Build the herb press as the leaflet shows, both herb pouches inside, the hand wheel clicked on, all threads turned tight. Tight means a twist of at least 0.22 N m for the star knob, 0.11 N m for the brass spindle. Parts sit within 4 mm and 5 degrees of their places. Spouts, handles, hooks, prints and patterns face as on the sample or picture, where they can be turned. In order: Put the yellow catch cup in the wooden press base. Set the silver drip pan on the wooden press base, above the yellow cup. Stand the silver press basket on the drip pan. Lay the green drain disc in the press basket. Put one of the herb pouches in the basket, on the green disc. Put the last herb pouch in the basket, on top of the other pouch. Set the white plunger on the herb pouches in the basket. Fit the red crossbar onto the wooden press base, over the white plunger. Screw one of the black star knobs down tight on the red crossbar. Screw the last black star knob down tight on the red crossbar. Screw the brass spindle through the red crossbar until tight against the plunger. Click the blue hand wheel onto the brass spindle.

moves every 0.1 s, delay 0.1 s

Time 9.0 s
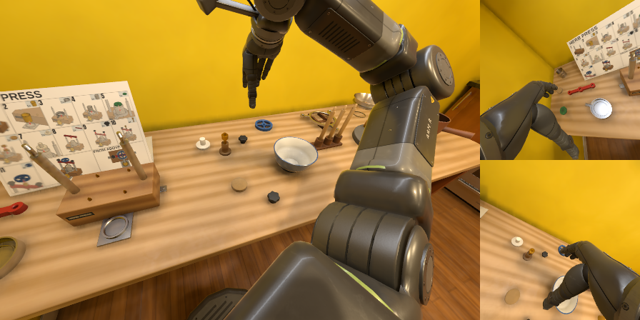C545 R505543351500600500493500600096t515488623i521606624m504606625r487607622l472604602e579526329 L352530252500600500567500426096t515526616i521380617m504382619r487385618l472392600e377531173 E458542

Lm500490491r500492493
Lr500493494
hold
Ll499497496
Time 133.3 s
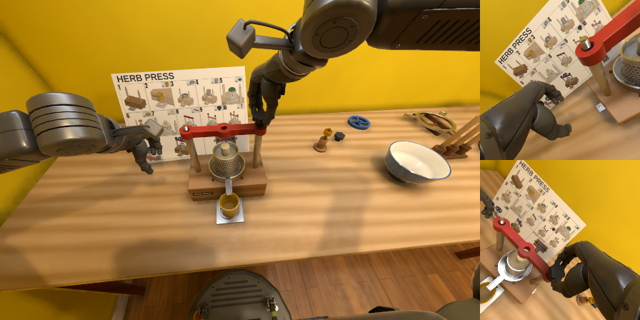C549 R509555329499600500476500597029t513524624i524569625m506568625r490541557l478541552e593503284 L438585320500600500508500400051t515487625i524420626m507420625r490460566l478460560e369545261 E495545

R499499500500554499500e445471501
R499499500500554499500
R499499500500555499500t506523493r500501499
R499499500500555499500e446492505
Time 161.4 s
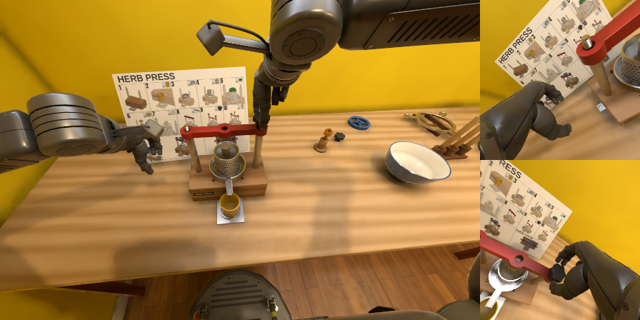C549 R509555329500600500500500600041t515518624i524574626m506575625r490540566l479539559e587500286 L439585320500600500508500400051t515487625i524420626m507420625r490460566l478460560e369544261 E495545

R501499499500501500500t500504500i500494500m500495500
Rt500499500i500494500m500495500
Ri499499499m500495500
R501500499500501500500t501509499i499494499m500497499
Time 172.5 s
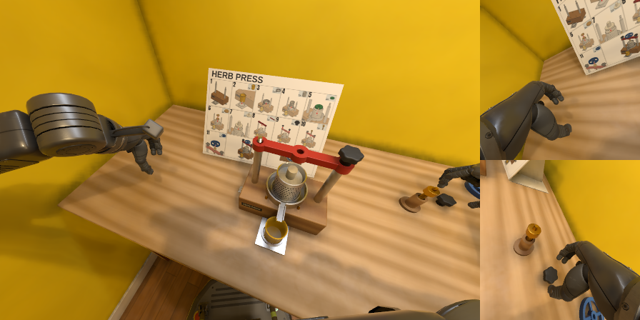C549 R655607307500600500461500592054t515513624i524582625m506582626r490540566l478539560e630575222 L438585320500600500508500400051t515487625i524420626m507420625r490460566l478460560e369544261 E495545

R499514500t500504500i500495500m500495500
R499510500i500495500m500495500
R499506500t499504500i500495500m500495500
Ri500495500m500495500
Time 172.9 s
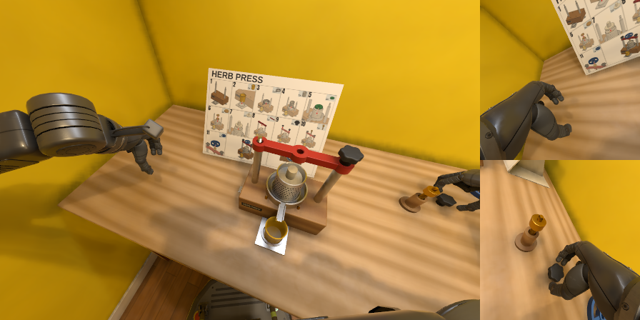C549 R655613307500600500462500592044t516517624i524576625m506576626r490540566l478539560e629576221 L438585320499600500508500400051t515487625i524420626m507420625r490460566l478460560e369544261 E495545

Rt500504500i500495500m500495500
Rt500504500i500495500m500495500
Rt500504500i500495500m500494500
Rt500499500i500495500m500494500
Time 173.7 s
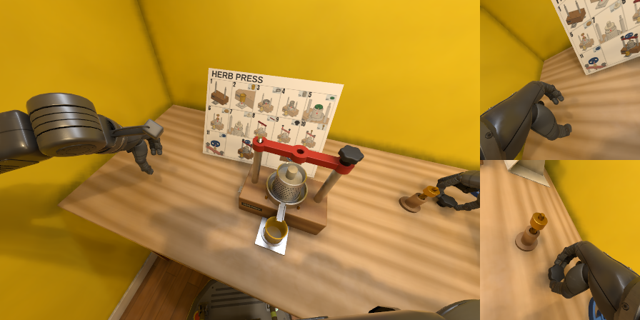C549 R655613307500600500462500592031t515522625i524568625m506568626r490540566l479539559e629577221 L438585320499600500508500400051t515487625i524420626m507420625r490460566l478460560e369544261 E495545

Rt501521495i499489497m500488496r500500497
R499498500t501519495r500500497l500500498
R499494500r500500497l500500498
R499489500t501520495r500500497l500500498
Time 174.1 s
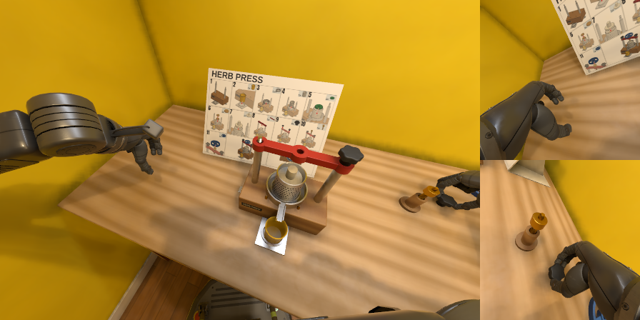C549 R655613307500600500462500592029t515523624i524568625m506568625r491540562l479539556e629577221 L438585320499600500508500400051t515487625i524420626m507420625r490460566l478460560e369544261 E495545

R499481501e501498504
R499475501r500500497l500501498
R499474501
R498479500
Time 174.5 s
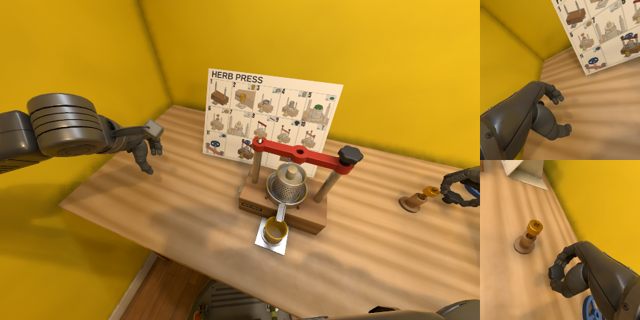C549 R655607307500600500462500592029t515523624i524567625m506568626r491540559l479540554e629576222 L438585320499600500508500400051t515487625i524420626m507420625r490460566l478460560e369544261 E495545

R499487500r499501499l500501498
hold
hold
Rr500502499l500501499
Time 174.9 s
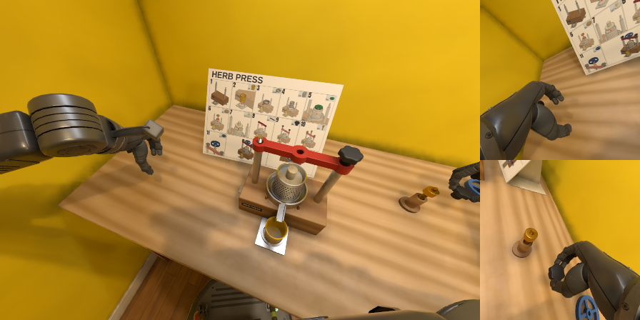C549 R655602307500600500462500592029t515523624i524567625m506568626r490540557l478541551e630574223 L438585320500600500508500400051t515487625i524420626m507420625r490460566l478460560e369544261 E495545

R498497501
R494488501500499500500
R488477501500497500500
R475469501500493500500e501498504
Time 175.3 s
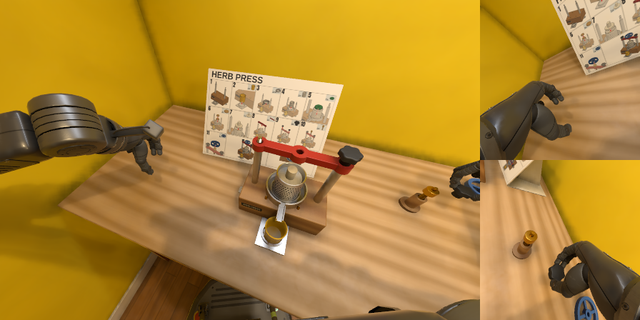C549 R654599307500600500461500592029t515523624i524567625m506568626r490542556l478542551e630573223 L438585320499600500508500400051t515487625i524420626m507420625r490460566l478460560e369544261 E495545

R462466502500490500500
R453465503500488500500
R450468503499487500500
R447470503500485501500
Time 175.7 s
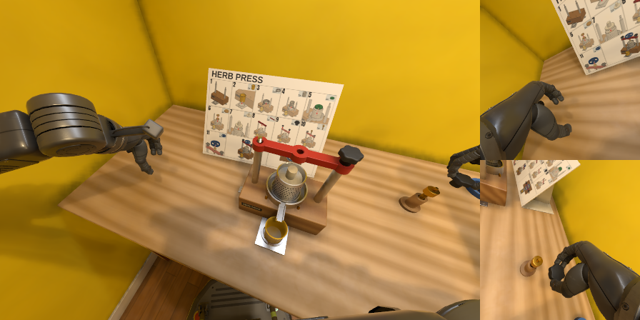C549 R638585308500600500448500585029t515523624i524567625m506568626r490542556l478542551e631571224 L438585320499600500508500400051t515487625i524420626m507420625r490460566l478460560e369544261 E495545

R448472503500484501500e503491513
R446473503500482500500
R446474504499482500500
R446475503499481501500
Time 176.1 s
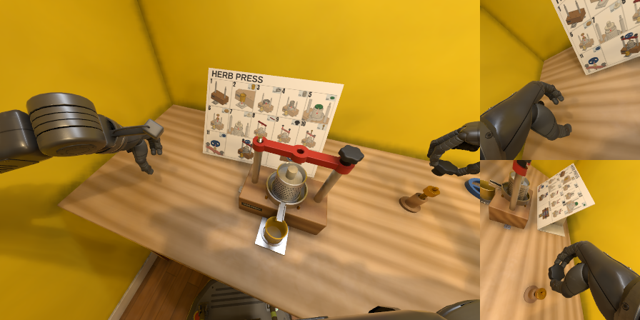C549 R617574309501600500429500571029t515523624i524567625m506568626r490542556l478542551e632567229 L438585320499600500508500400051t515487625i524420626m507420625r490460566l478460560e369544261 E495545

R445475503500481501500
R445476503500480501500
R444477503500480501500
R444478503500480501500t502521494m499489496r500501499
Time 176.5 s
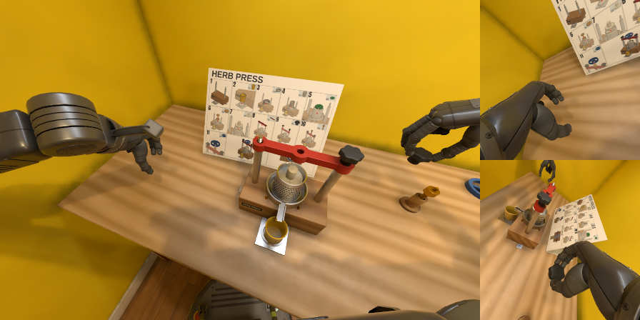C549 R595564310500600500413501548029t515523624i524567625m506568626r490542556l478542551e634556237 L438585320499600500508500400051t515487625i524420626m507420625r490460566l478460560e369544261 E495545

R444478504500480500500
R445479504500481500500e492462529
R444480503500481501500e489460529
R443480503501482501500
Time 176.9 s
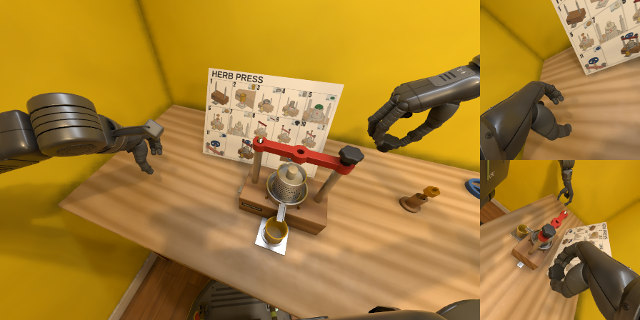C549 R572556311501600500402501522029t515523624i524568625m506568626r490543555l478542550e632542249 L438585320499600500508500400051t515487625i524420626m507420625r490460566l478460560e369544261 E495545

R444481503500483501500
R443482503500483500500
R444483503500484501500e473465533
R443485503500486501500
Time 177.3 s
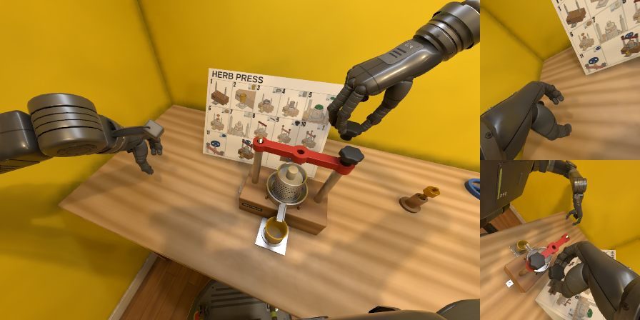C549 R549549313501600500400501497029t515524624i524568625m506568626r490543555l478542550e624526262 L438585320499600500508500400051t515487625i524420626m507420625r490460566l478460560e369544261 E495545

R443486503500487501500
R442488502501489501500e463475533
R443491502501491500500e462478530
R446499502e465489530
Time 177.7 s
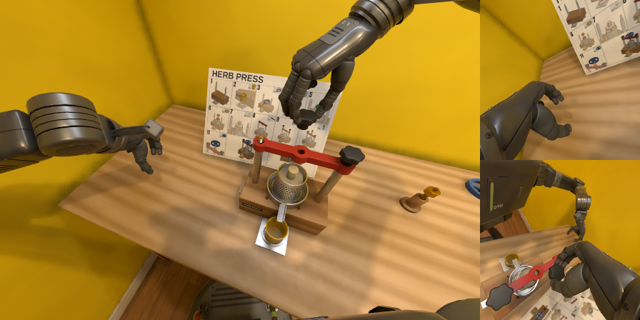C549 R525543314501600500402501479029t515524624i524568625m506568626r490543555l478542550e610513276 L438585320499600500508500400051t515487625i524420626m507420625r490460566l478460560e369544261 E495545

R450506502500498501500e469497528
R467514501e481501518
R485518501e493503508
R498513499
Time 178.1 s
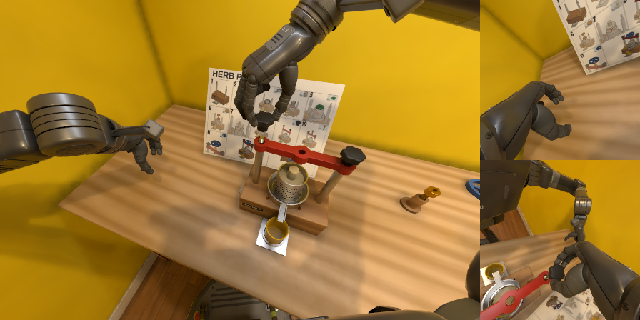C549 R508547315501600500403501476029t515524624i524568625m506568626r490543555l478542550e598510287 L439585320500600500508500400051t515487625i524420626m507420625r490460566l478460560e370544261 E495545

hold
hold
hold
hold
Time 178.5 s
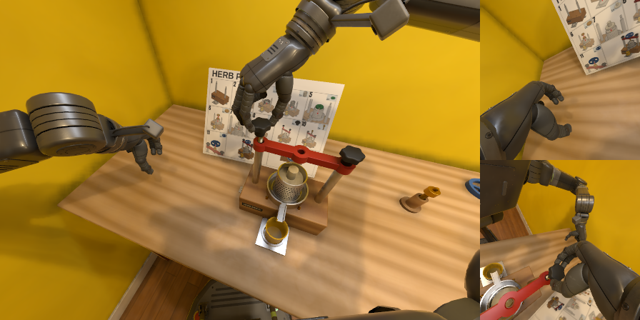C549 R507549315500600500403500476029t515524624i524568625m506568626r490543555l478542550e597511288 L439585320500600500508500400051t515487625i524420626m507420625r490460566l478460560e369544261 E495545

hold
R502499499
hold
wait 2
R501502499
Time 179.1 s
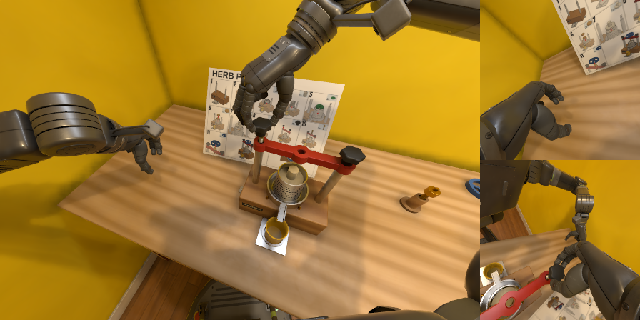C549 R508549315500600500403500476029t515524624i524568625m506568626r490543555l478542550e598511287 L439585320500600500508500400051t515487625i524420626m507420625r490460566l478460560e369544261 E495545

R502505500
R502507500
R501508499
R500508499
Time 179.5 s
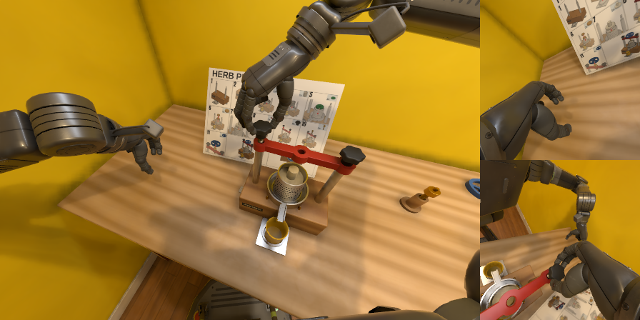C549 R508552315500600500403500476029t515524624i524568625m506568626r490543555l478542550e598512288 L439585320500600500508500400051t515487625i524420626m507420625r490460566l478460560e369544261 E495545

R500508499
R500505499
Rt501521494i498491498m501491497
hold
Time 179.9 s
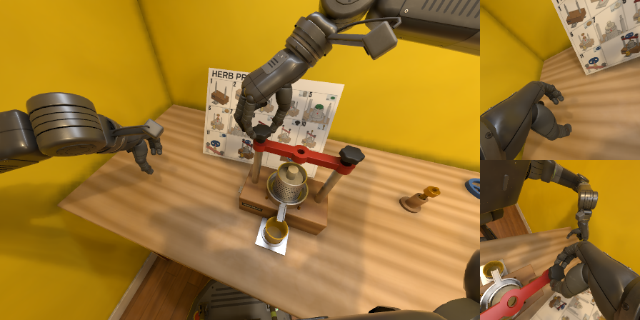C549 R508554315500600500403500476029t515523624i524567625m506566625r490543555l478542550e599513288 L438585320500600500508500400051t515487625i524420626m507420625r490460566l478460560e369544261 E495545

hold
R500502500500520499500t501524494i498490498e507489486
R500502500500541499500t501525493
R500502500500552500500m499490497e508466463
R500502500500553500500i498490497
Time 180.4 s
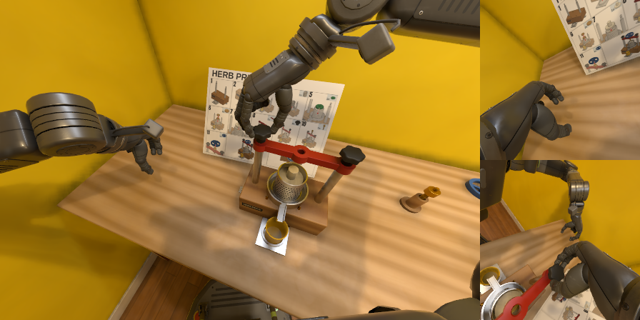C549 R508554315501600500400501503029t515522624i524567625m507567625r490543555l478542550e601509283 L438585320500600500508500400051t515487625i524420626m507420625r490460566l478460560e369544261 E495545

R500502501500553500500
R500502501500552499500e466444455
R501502502500551499500e455446457
R502502502500550499500e457462473
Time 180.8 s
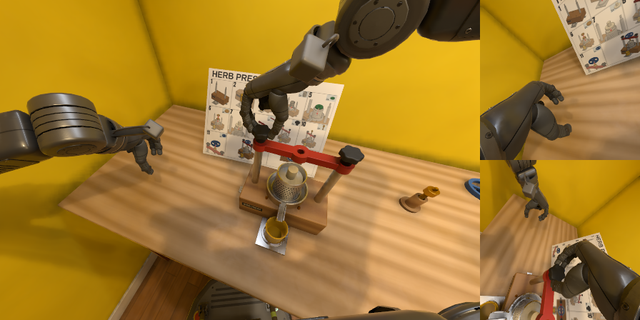C549 R508554315500600499428500569029t514522624i523566625m506567625r490543555l478542550e595491267 L438585320500600500508500400051t515487625i524420626m507420625r490460566l478460560e369544261 E495545

R502502501500550499500e464479494
R502502502500551499500e467490512
R503502502501552500500e466498524
R503502501501553500500e466504533
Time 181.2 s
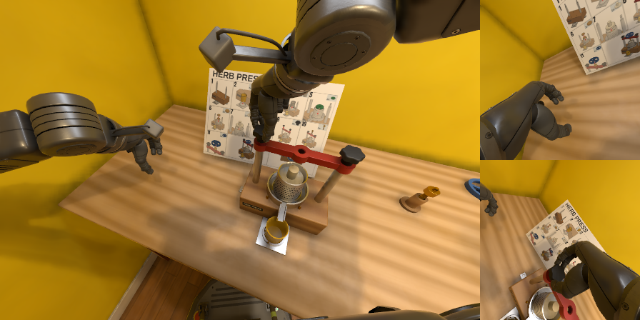C549 R509554316500600499489501599029t513523624i523566625m506567625r490543555l478542550e581480262 L439585320500600500508500400051t515487625i524420626m507420625r490460566l478460560e370544261 E495545

R503502501500553499500e466511540
R503502501499553499500e464512535
R503502500499553500500t504525493e464511528
R503501500500553500500e464509521
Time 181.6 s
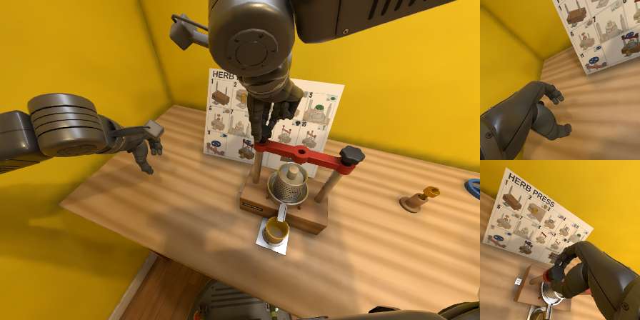C549 R509554316500600500559501581029t513522624i523566625m506567625r490543555l478542550e568483275 L439585320500600500508500400051t515487625i524420626m507420625r490460566l478460560e370544261 E495545

R503501499500553499500
R503501499500552499500
R502501499500536500500
R502501499500516500500
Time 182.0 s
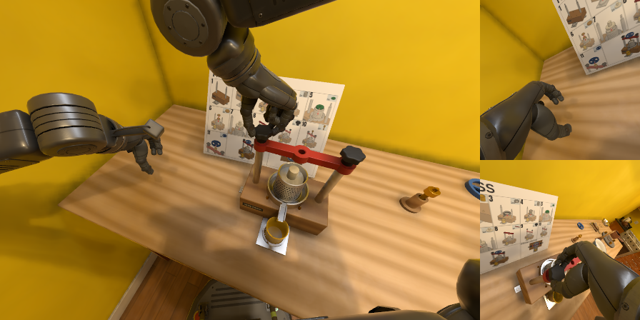C549 R510554315500600500598500520029t514523624i523566625m506567625r490543555l478542550e554485281 L439585320500600500508500400051t515487625i524420626m507420625r490460566l478460560e370544261 E495545

hold
hold
R502501500t504521495i499492498m500491497
Rt501509498i500496499m500496499
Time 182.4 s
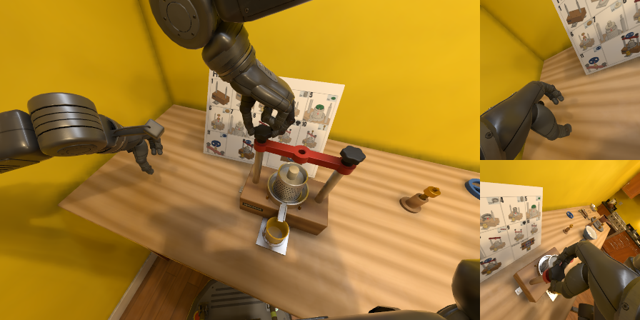C549 R509554315500600500600500507029t514523624i523566625m506567625r490543555l478542550e552486282 L439585320500600500508500400051t515487625i524420626m507420625r490460566l478460560e370544261 E495545

Rt500499500i500501500m500501500
R502501500500496500500t500499500
R501501500500478500500t500499500i499502500m500502500
R500501500500458500500t500499500i500503500m500502500e522497495
R500500499500447500500t500497500i500505500m500505500r500500501
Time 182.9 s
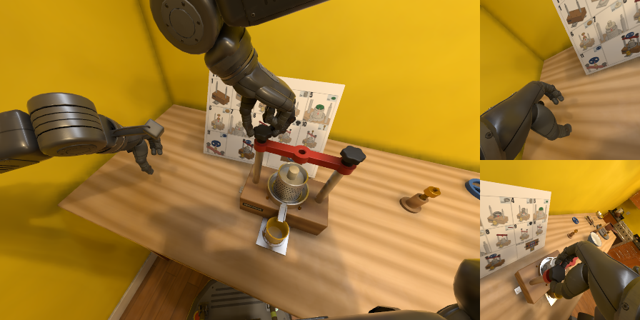C549 R509555315500600500596500527034t514520624i523568625m505569625r490543555l478542550e554486281 L439585320500600500508500400051t515487625i524420626m507420625r490460566l478460560e370544261 E495545

R500499498500446500500t500494500i500507500m500509500r500499502l500499501
R501499498500445500500t501496500i500506500m501507500r500498506l501498505e547508498
R501499499500445500500t501500500m501503500r500499504l501497505
R501499499500446500500r500499506l501498506e554521500
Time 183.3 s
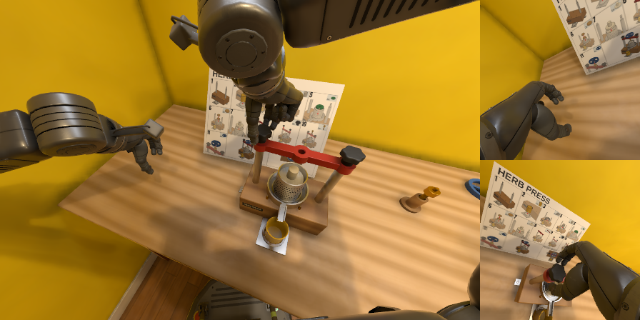C549 R509555315500600500550500587046t514515624i523576625m506577626r490541559l479540554e569487280 L439585320500600500508500400051t515487625i524420626m507420625r490460566l478460560e370544261 E495545

R501499499499446500500r500499505
R501500499499445500500l500500503e554534502
R501499499500446501500
R501499499500447501500r500500501l500500501
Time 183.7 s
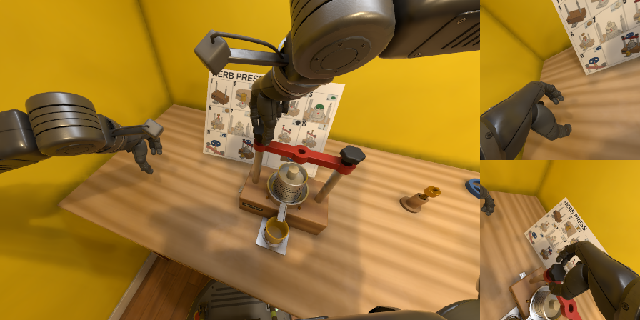C549 R509555315501600499474501597045t515517624i523576625m506577625r490540565l479539558e591498281 L439585320500600500508500400051t515487625i524420626m507420625r490460566l478460560e369544261 E495545

R501500500500448500500
R501500501500448500500e521549516
R501500500500447500500e511551522
R501500500499447500500
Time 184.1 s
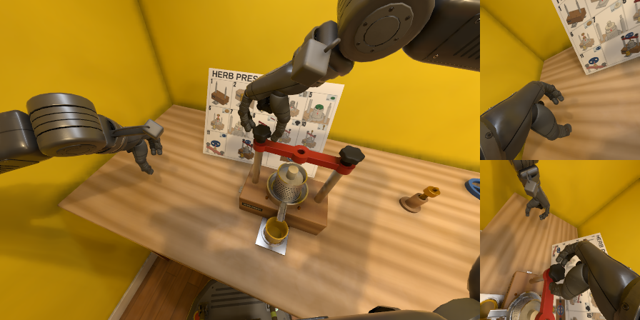C549 R509555315501600500416501554044t515517624i523576625m506577625r490540566l479539559e604516285 L438585320500600500508500400051t515487625i524420626m507420625r490460566l478460560e369544261 E495545

R500499500499446500500
R500499499500445500500
R500500499500445501500e474517525
R500500499500445500500
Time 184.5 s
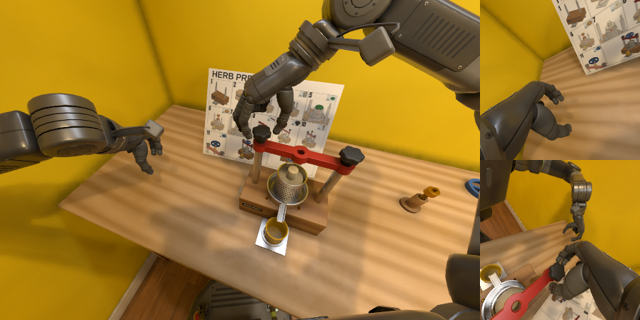C549 R509555315501600500402501481044t515517624i523576625m506577625r490540566l479539559e601530295 L438585320500600500508500400051t515487625i524420626m507420625r490460566l478460560e369544261 E495545

R500499499500445500500
R500499499500444500500e455501524
R500499499500446500500
R500499499501463500500
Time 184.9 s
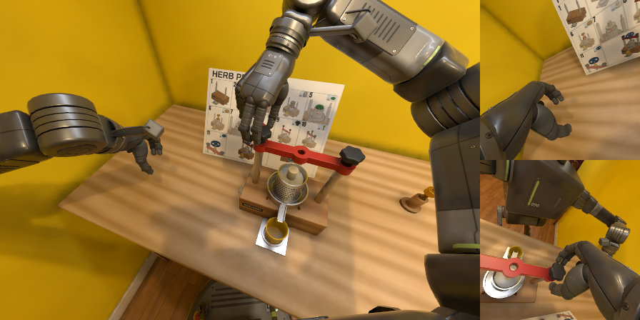C549 R509555315499600500444499417044t515517624i523576625m506577625r490540566l479539559e585534305 L439585320500600500508500400051t515487625i524420626m507420625r490460566l478460560e369543261 E495545

R500500498501484499500
R502499499501497499500
hold
Rt500502500i500499500m500498500
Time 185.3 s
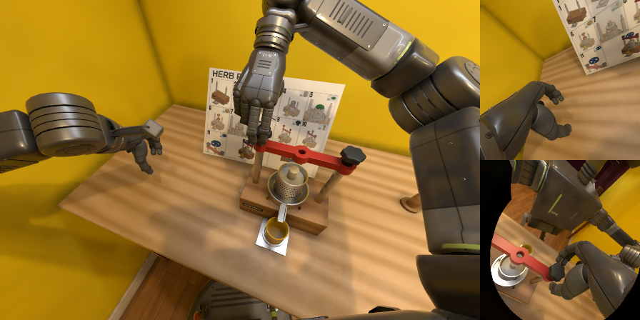C549 R509555315500600500465500406044t515517624i523576625m506577625r490540566l479539559e577534308 L439585320500600500508500400051t515487625i524420626m507420625r490460566l478460560e369544261 E495545

Rt500505500i500496500m500495500
Rm500495500
R501499498500501500500t500505500i500496500m500495500
R501499498t500504500i500496500m500495500
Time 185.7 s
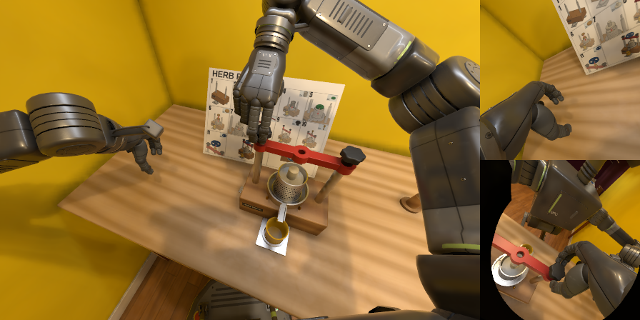C549 R509555315500600500465500406036t515521624i523573625m506572626r490540566l479539559e577534308 L439585320500600500508500400051t515487625i524420626m507420625r490460566l478460560e369544261 E495545

Rt500504500i500496500m500494500
R501500499500502500500t500499500i500496500m500499500e502498499
R501500500500518500500t501507498i500498499m500496498e517496493
R501500500501539500500t501516496i499495499m499493497r500500497l500501498
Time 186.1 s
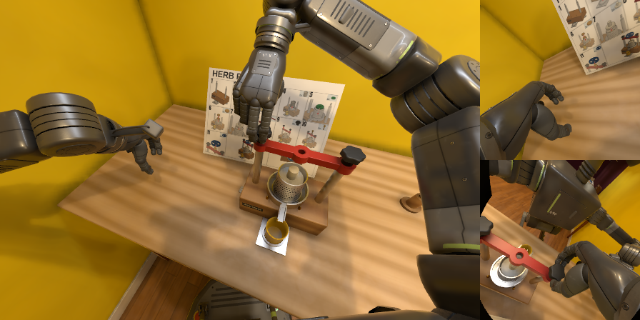C549 R509555315500600500462500408033t515522625i524570625m507570626r490540566l479539559e578533308 L439585320500600500508500400051t515487625i524420626m507420625r490460566l478460560e369543261 E495545

R502499500501551500500t502524493i499491497m499489495l501500497
R502499499500555501500t502522494i499490498l501501497e546493474
R501499499500555501500i499489497m500488496r500500497l501501498
R501499499500554500500l500500498
